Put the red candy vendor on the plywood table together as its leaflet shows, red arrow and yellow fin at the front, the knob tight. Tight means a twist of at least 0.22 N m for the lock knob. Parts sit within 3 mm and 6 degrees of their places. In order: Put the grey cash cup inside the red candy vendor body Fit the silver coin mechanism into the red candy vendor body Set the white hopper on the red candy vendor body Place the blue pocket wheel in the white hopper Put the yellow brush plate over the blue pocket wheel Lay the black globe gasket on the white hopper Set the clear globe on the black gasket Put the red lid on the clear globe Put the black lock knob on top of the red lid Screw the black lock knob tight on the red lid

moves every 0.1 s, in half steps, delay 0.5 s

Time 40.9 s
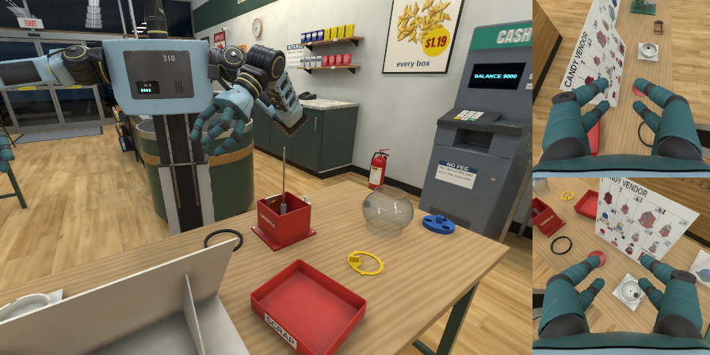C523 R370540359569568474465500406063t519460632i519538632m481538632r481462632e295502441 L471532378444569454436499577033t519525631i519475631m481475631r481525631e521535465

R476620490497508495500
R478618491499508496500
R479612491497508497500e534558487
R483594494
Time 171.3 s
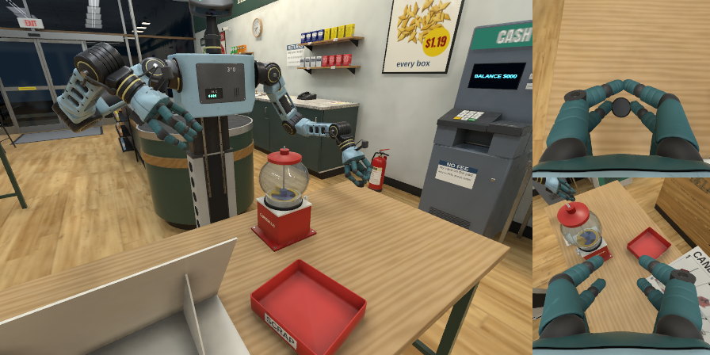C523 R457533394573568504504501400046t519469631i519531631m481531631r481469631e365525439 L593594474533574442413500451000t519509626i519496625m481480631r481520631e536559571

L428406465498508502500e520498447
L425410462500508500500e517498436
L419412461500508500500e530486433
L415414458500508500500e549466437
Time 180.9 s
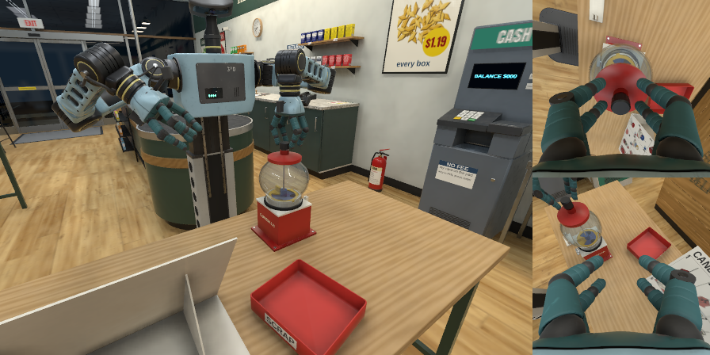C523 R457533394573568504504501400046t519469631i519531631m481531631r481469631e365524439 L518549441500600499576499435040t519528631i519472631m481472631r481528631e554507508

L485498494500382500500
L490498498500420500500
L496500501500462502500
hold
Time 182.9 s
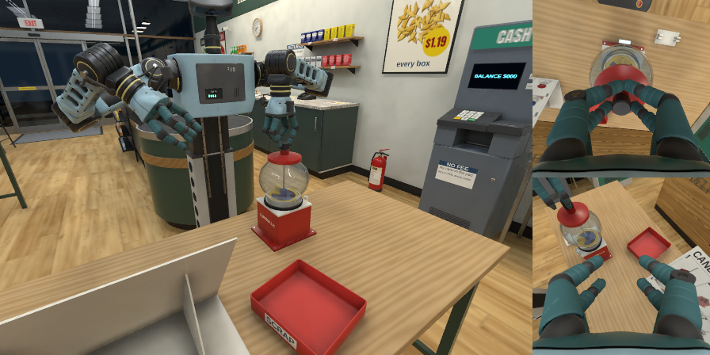C523 R457533393573568504504501400046t519469631i519531631m481531631r481469631e365525439 L512549441500600500582500557000t519508626i519497624m481481631r481520631e551509505

L520498494500630500500
L517498489498630500500
L513498487498630500500
L510498484498630500500
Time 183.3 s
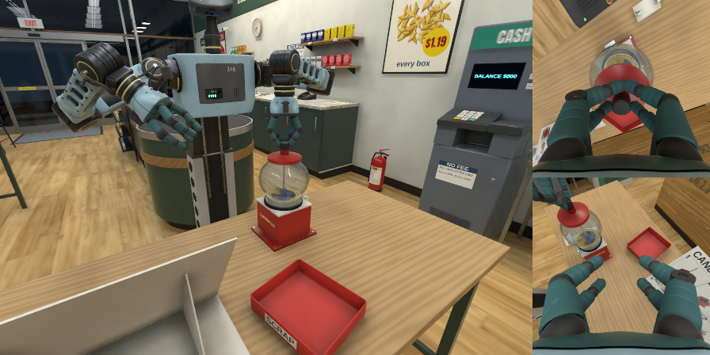C523 R457532394573568504504501400046t519469631i519531631m481531631r481469631e365525439 L515549442500600500600500494000t519509627i519497624m481481631r481520631e553508507

L506498483498630500500
L502498482498630500500
L496498481498630500500
L494498482498630500500
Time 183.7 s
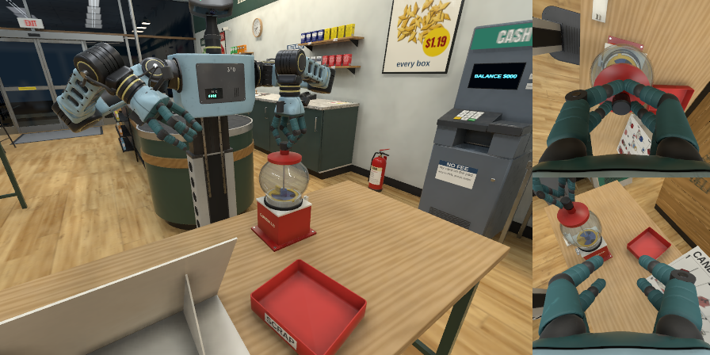C523 R457533394573568504504501400046t519469631i519531631m481531631r481469631e365525439 L519549440499600500563501423000t519509627i519497624m481481631r481520631e554507508

L489498485498628500500
L486498489498628500500
L481498492498630500500
L481498494498630500500
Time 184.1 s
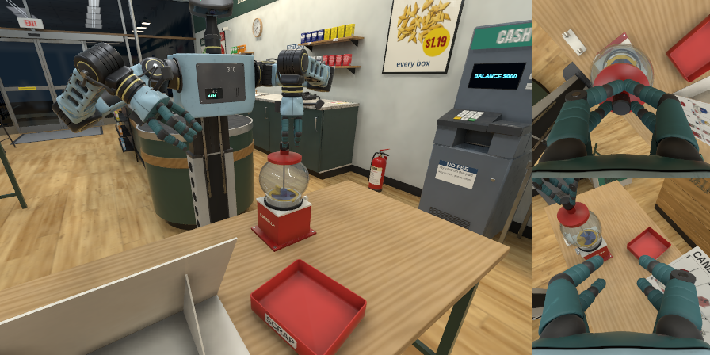C523 R457533394573568504504501400046t519469631i519531631m481531631r481469631e365525439 L520549437500600501486500401000t519509627i519497624m481481631r481520631e552505506

L480498497500630500500
L479498503500630500500
L480498508500630500500
L481498512500630502500
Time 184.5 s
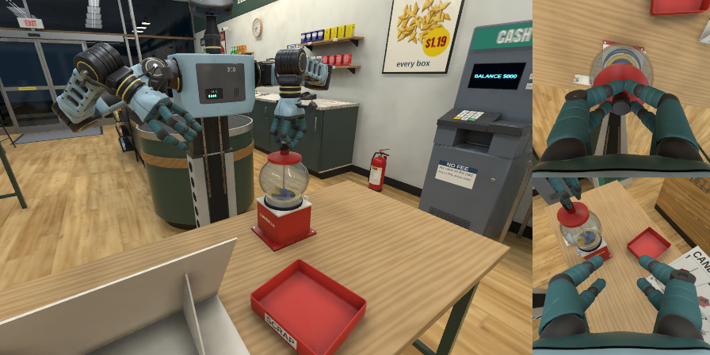C523 R457533393573568504504501400046t519469631i519531631m481531631r481469631e365525439 L518549433500600500418500443000t519509627i519497624m481480631r481520631e550504503

L482498514500628502500
L486498517500628500500
L489498520500628500500
L493498523500630500500
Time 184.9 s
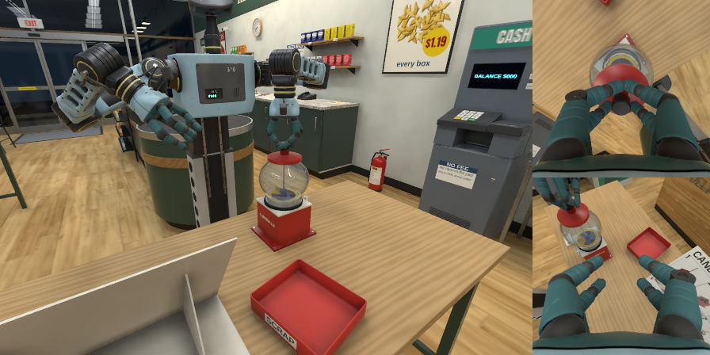C523 R457533393573568504504501400046t519469631i519531631m481531631r481469631e365525439 L514549433500600500402500522000t519509627i519497624m481480631r481520631e548503501

L499498524500630500500
L501498523500622500500
L502498517500584500500
hold
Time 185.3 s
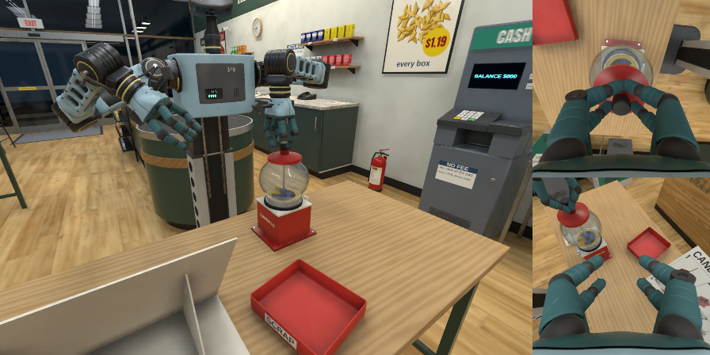C523 R457533394573568504504501400046t519469631i519531631m481531631r481469631e365525439 L511549435500600500449500586000t519509627i519497624m481481631r481520631e548502502

hold
L500498502500502500500
hold
hold
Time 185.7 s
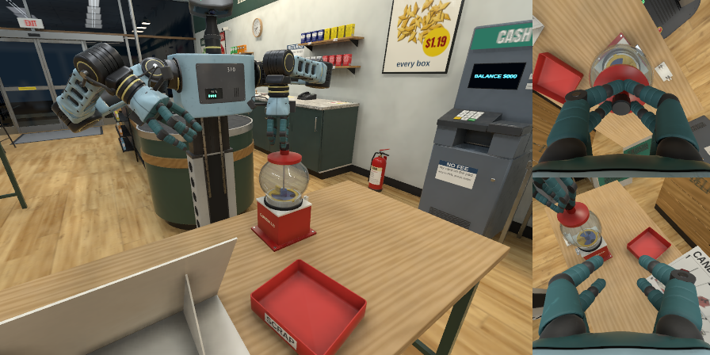C523 R457533393573568504504501400046t519469631i519531631m481531631r481469631e365525439 L511549439500600499525501597000t519509627i519497624m481481631r481520631e550502504

hold
Lt500499499i500502499m500521491r500479491
Lt500509503i500488504m500506497r500494497
Lt500517504i500478506m500494500r500505500
Lt500516504i500478506m500492501r500507501
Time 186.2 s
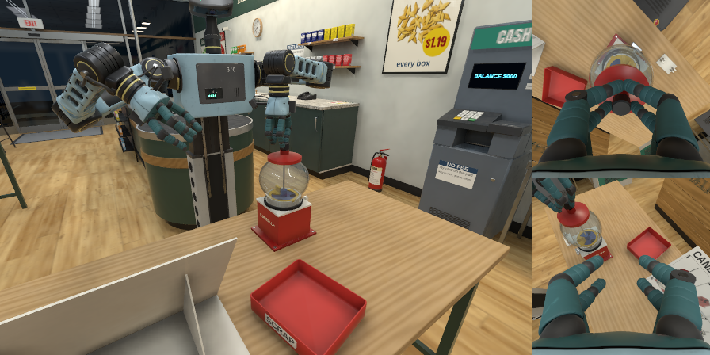C523 R457533394573568504504501400046t519469631i519531631m481531631r481469631e365525439 L511549439500600500535500594000t519509627i519497624m481481631r481520631e551502504

Lm500492501r500506501
Lm500495500
Lm500499500r500501500
L501500504500494500500
L500498498500460500500i500499500
L500498490500416498500
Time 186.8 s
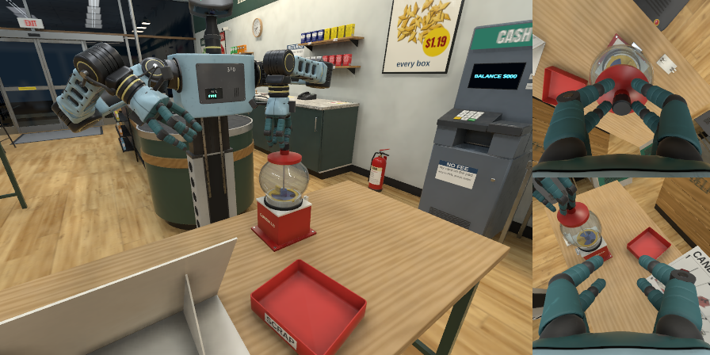C523 R457533393573568504504501400046t519469631i519531631m481531631r481469631e365525439 L511549439500600500535500594027t519523630i519480630m481477631r481524631e551502504

L502498484500386500500
L502498484500376500500
L507498485500374500500
L511498486500372500500
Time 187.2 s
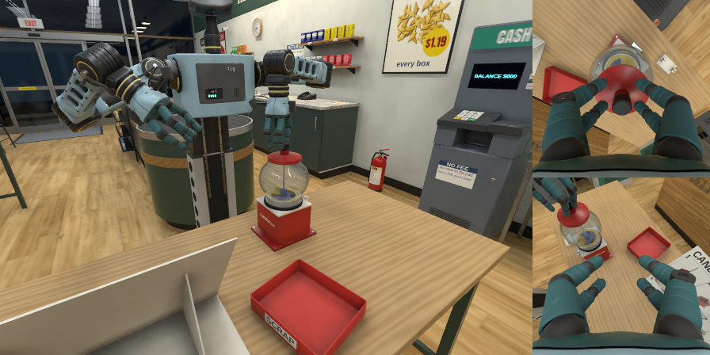C523 R457533393573568504504501400046t519469631i519531631m481531631r481469631e365525439 L511549439500600500534500594037t519527631i519474631m481473631r481527631e551502504

L515500489498372500500
L516500491498372500500
L519500496498374500500
L521498499500374500500
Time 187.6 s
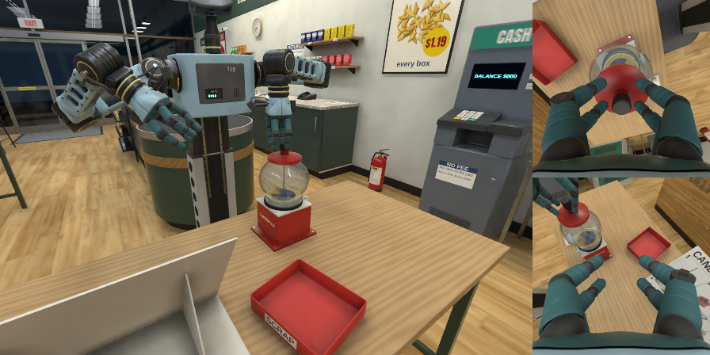C523 R457533393573568504504501400046t519469631i519531631m481531631r481469631e365525439 L511549436500600500473500596037t519527631i519473631m481473631r481527631e549502502

L521498505500372500500
L521498509500372500500
L518500512498372500500e509510506
L517500514498374500500e510510509
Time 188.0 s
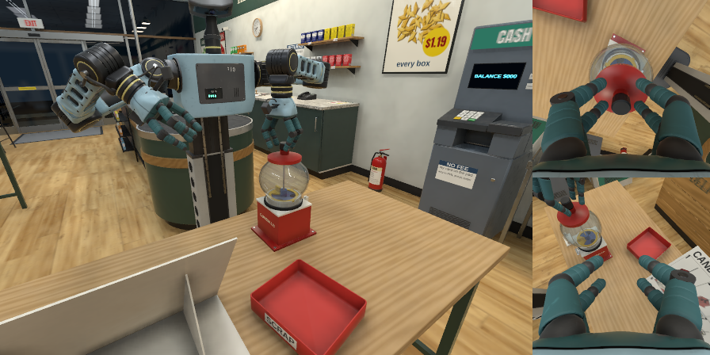C523 R457533393573568504504501400046t519469631i519531631m481531631r481469631e365525439 L513549433500600500407500538037t519527631i519473631m481473631r481527631e548502501

L514498518500374500500e510514510
L512498519500372500500e510510510
L507500522500372500500e510510510
L503500523500372500500e510508510
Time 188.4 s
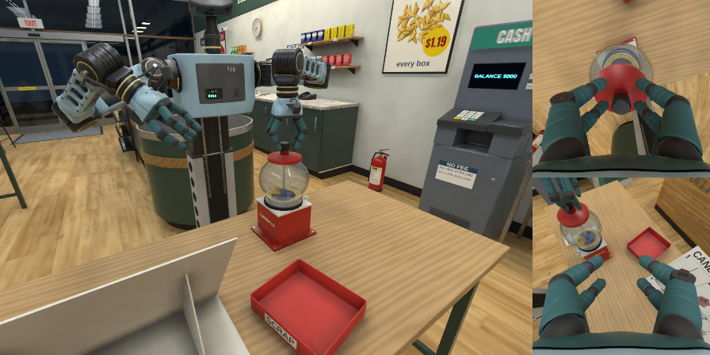C523 R457533393573568504504501400046t519469631i519531631m481531631r481469631e365525439 L517549433500600500405500468037t519527631i519473631m481473631r481527631e549503502

L499500524502372500500e508504508
L497500524502372500500e506506508
L493498521500374500500
L490498518500374500500
